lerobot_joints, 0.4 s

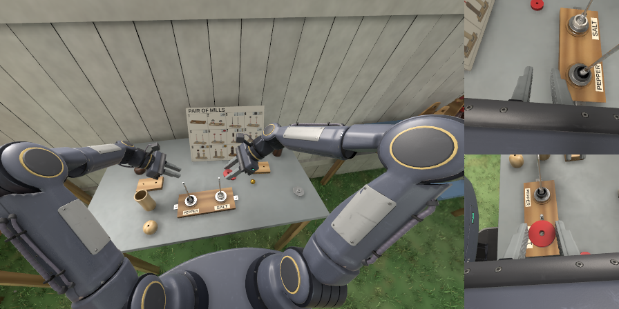R joints 9 18 18 110 25 51 83, 407 -53 213, 0 70 -71, 100 0 0, 38. L joints 9 36 -5 90 31 64 60, 502 167 127, 0 -71 -71, -100 0 0, 25. Torso joints 524. Base. Camera 52 -12 697, 67 -11 -73, -15 -99 0
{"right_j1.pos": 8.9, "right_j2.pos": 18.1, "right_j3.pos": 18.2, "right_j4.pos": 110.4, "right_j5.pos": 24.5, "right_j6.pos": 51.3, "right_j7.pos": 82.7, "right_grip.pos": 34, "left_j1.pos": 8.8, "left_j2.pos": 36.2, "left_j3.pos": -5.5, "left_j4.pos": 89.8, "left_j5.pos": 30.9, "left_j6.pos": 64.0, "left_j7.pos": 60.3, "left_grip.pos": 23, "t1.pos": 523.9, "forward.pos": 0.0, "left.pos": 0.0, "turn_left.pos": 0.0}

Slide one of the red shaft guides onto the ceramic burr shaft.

{"right_j1.pos": 7.0, "right_j2.pos": 19.1, "right_j3.pos": 18.6, "right_j4.pos": 110.4, "right_j5.pos": 24.5, "right_j6.pos": 49.5, "right_j7.pos": 84.5, "right_grip.pos": 27, "left_j1.pos": 8.8, "left_j2.pos": 36.2, "left_j3.pos": -5.5, "left_j4.pos": 89.8, "left_j5.pos": 30.9, "left_j6.pos": 64.0, "left_j7.pos": 60.3, "left_grip.pos": 23, "t1.pos": 523.9, "forward.pos": 0.2, "left.pos": 0.1, "turn_left.pos": 0.0}
